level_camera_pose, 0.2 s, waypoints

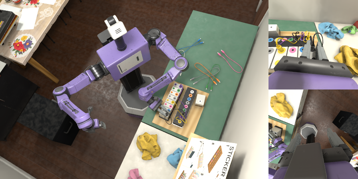R -453 1281 264, 0 100 0, -98 0 -17, 94. L -27 1533 412, 70 40 -60, -65 1 -76, 22. Base. Camera 2490, -15 92 36, 99 17 0
R387820316500600500402500483094 L493883353570540440435501424022 B500500500

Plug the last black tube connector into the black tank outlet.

L494880352
